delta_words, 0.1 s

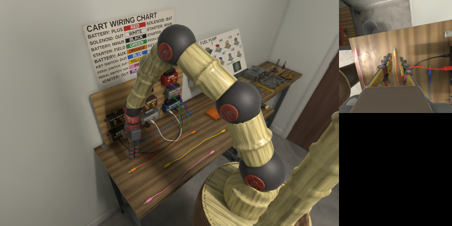R -190 828 631, -11 98 -17, -55 9 83, 20. Camera 1833, 1 65 76, 100 -1 0

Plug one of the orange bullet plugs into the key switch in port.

R left 8 down 12 near 8 ccw 4
